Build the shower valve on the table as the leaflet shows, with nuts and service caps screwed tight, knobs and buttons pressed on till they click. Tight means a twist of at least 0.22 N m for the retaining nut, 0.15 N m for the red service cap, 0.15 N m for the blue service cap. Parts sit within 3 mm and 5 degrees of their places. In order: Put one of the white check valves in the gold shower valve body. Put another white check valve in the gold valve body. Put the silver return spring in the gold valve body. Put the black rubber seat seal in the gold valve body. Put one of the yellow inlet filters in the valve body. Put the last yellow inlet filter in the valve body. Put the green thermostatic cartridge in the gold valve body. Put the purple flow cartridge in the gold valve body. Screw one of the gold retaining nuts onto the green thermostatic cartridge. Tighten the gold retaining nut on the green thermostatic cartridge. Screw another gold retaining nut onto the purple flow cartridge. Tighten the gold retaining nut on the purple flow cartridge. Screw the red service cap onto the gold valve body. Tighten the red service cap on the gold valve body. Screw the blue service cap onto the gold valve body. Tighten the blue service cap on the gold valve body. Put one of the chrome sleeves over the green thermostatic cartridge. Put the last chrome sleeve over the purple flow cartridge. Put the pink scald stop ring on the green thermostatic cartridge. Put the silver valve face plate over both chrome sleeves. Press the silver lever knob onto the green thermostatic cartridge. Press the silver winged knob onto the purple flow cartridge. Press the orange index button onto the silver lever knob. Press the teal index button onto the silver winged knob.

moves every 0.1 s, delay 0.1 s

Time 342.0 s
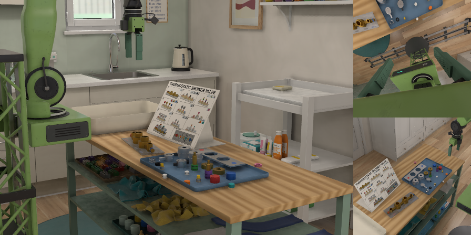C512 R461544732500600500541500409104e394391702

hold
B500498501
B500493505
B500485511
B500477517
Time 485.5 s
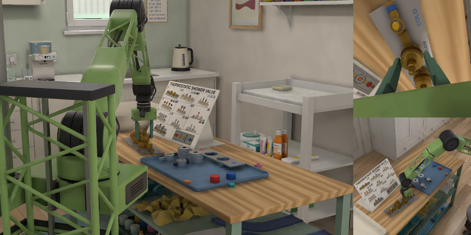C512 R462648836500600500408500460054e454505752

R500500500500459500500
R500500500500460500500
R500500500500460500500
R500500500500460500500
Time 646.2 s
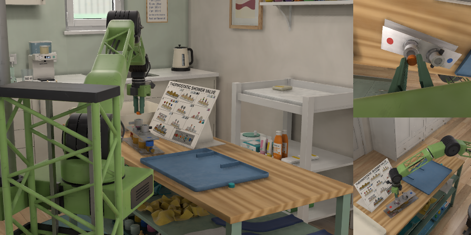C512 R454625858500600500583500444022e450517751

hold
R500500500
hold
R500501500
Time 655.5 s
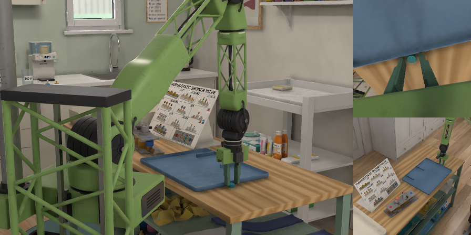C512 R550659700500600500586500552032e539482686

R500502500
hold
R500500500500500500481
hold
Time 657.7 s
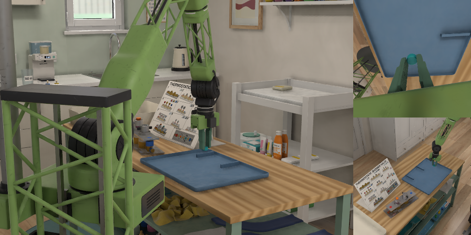C512 R524633741500600500571500570022e501467694

R466492553501491500500
R466491553501491500500
R467491552500491500500
R467492552500491500500
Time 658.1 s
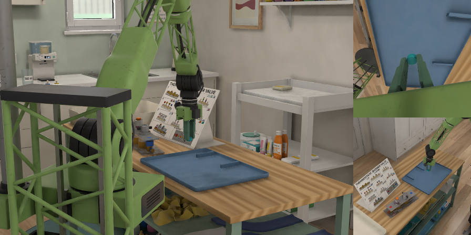C512 R509629764500600500561500579022e488471703

R467492553501492500500
R466491553501492500500
R466491553501491500500
R467492553500491500500
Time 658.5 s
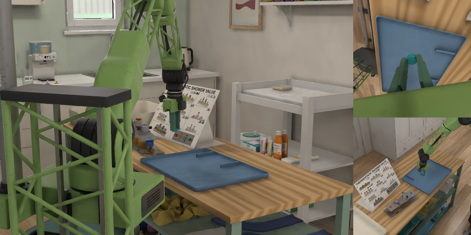C512 R494626786501600500551500586022e477478711

R467491552500492501500
R466492552501493501500
R467492553501493500500
R467493553501493500500
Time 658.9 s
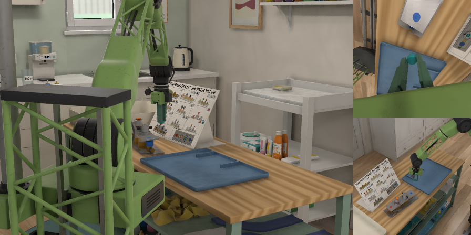C512 R479622809500600499540501592022e468488721

R467497552501493500500
R469501549501494500500
R474511540501495500500
R482519529501496500500
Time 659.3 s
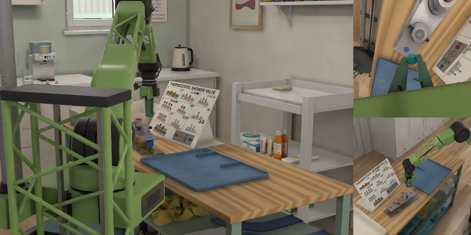C512 R465621831500600500531500595022e459504731

R491521515
R497518505500499500500
R500510501
hold
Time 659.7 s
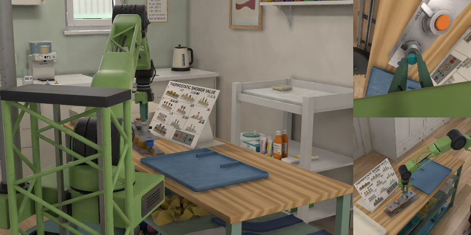C512 R462629836501600500528500596022e458511735

hold
hold
R501504500
R501507499
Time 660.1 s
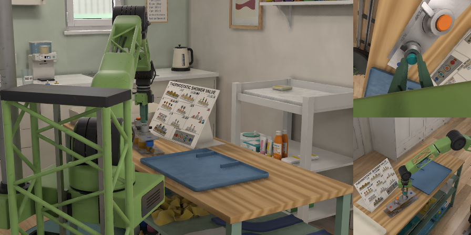C512 R462630836501600500528500596022e458511735

R501507499
R500504500
R500503500500506500500
R500503500500512500500
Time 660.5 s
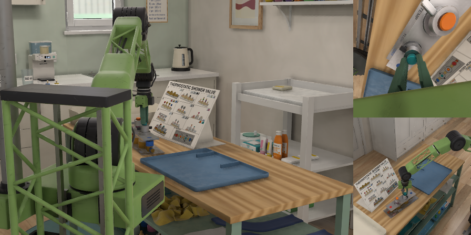C512 R462632836500600500531500595022e458513735

R500501500500514500500
R500501500500513500500
R500502500500511500500
R500502500500507500500
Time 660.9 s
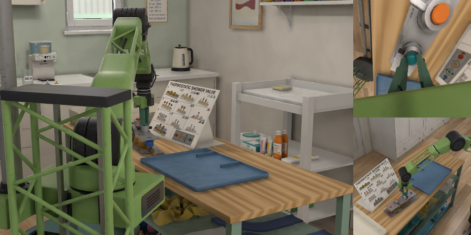C512 R462633836500600500549500587022e458513736

R500502500500503500500
hold
hold
R500506500500500500500
R500509500
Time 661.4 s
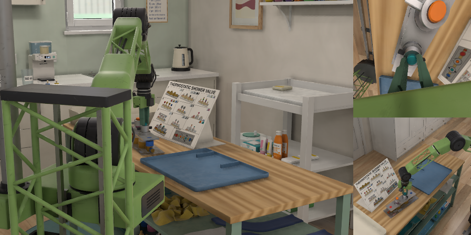C512 R462633836500600500551500586022e458513736

R500509500
R500508500500500500500
R500503500
R499499500
R499498500
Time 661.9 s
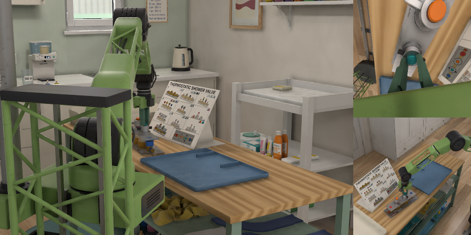C512 R462633836500600500552500586022e458513735

hold
R500497500
hold
R500497500500500500510
R499497500500500500507
hold
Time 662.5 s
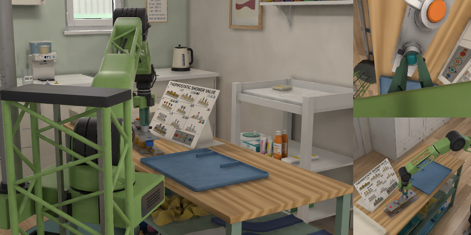C512 R462632836500600500552500586029e458512735

hold
hold
hold
hold
R500488500
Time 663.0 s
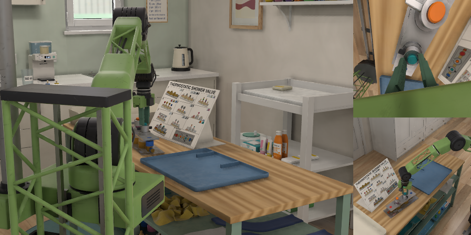C512 R462632836500600500552500586029e458512735

R500474498
R500458494
R500452491500500500516
R500453491
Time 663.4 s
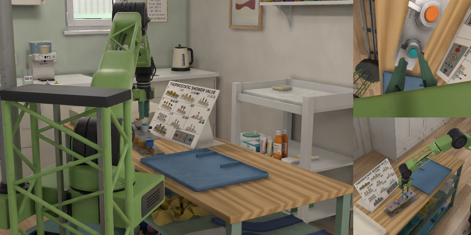C512 R462619835500600500552500586029e458502730

R499461492500500500528
R499473494
R499480495
R500490498
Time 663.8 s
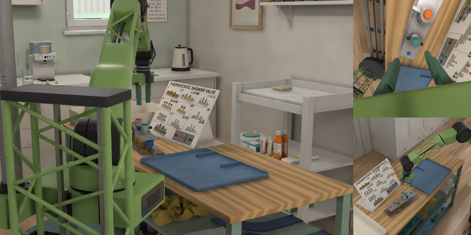C512 R462604831500600501552499586060e458494725

hold
hold
hold
hold
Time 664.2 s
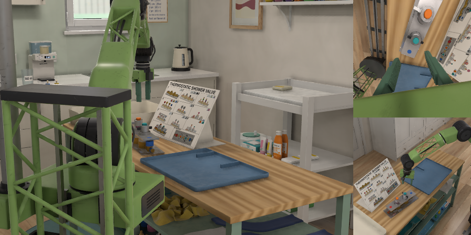C512 R462602831500600500552500586060e458493725

hold
hold
hold
hold
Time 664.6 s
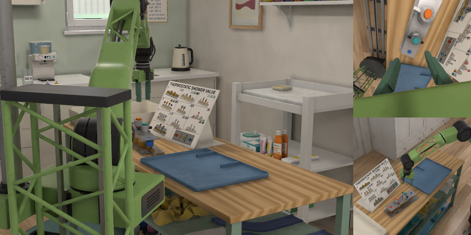C512 R462602831500600500552500586060e458493725

hold
hold
hold
hold
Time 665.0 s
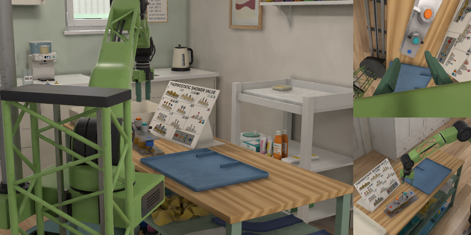C512 R462602831500600500552500586060e458493725

done
